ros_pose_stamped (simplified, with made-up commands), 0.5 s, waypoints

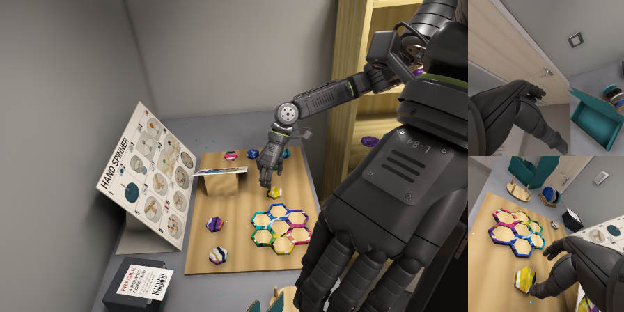R 247 -486 81, 0 0 -100, 96 29 0, 56, tips 13 5 105, 20 74 106, 5 73 105, -9 34 56, -18 33 50. L 567 5 520, 0 0 -100, -100 0 0, 81, tips 13 10 103, 18 -89 104, 3 -90 105, -11 -90 102, -24 -88 86. Base. Camera 708 84 749, -40 -68 -61, -82 57 -10
right_pose: {position: {x: 0.2466, y: -0.4860, z: 0.0809}, orientation: {x: -0.595, y: -0.804, z: -0.002, w: 0.001}}
right_gripper: {position: 0.0561}
right_thumb: {thumb_x: 0.0127, thumb_y: 0.0049, thumb_z: 0.1048}
right_index: {index_x: 0.0196, index_y: 0.0738, index_z: 0.1056}
right_middle: {middle_x: 0.0054, middle_y: 0.0734, middle_z: 0.1053}
right_ring: {ring_x: -0.0085, ring_y: 0.0337, ring_z: 0.0556}
right_little: {little_x: -0.0182, little_y: 0.0328, little_z: 0.0502}
left_pose: {position: {x: 0.5671, y: 0.0050, z: 0.5195}, orientation: {x: 0.708, y: -0.707, z: -0.001, w: 0.000}}
left_gripper: {position: 0.0806}
left_thumb: {thumb_x: 0.0127, thumb_y: 0.0103, thumb_z: 0.1033}
left_index: {index_x: 0.0177, index_y: -0.0890, index_z: 0.1043}
left_middle: {middle_x: 0.0033, middle_y: -0.0895, middle_z: 0.1052}
left_ring: {ring_x: -0.0105, ring_y: -0.0901, ring_z: 0.1021}
left_little: {little_x: -0.0237, little_y: -0.0879, little_z: 0.0857}
base: {forward: 0.0000, left: 0.0000, turn_left: 0.000}

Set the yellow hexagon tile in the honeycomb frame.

right_pose: {position: {x: 0.2427, y: -0.4875, z: 0.0407}, orientation: {x: -0.590, y: -0.807, z: 0.002, w: -0.001}}
right_gripper: {position: 0.0563}
right_thumb: {thumb_x: 0.0129, thumb_y: 0.0053, thumb_z: 0.1047}
right_index: {index_x: 0.0196, index_y: 0.0733, index_z: 0.1056}
right_middle: {middle_x: 0.0053, middle_y: 0.0736, middle_z: 0.1053}
right_ring: {ring_x: -0.0086, ring_y: 0.0338, ring_z: 0.0560}
right_little: {little_x: -0.0175, little_y: 0.0328, little_z: 0.0504}
left_pose: {position: {x: 0.5672, y: 0.0051, z: 0.5195}, orientation: {x: 0.708, y: -0.707, z: -0.001, w: 0.001}}
base: {forward: 0.0000, left: 0.0001, turn_left: 0.000}
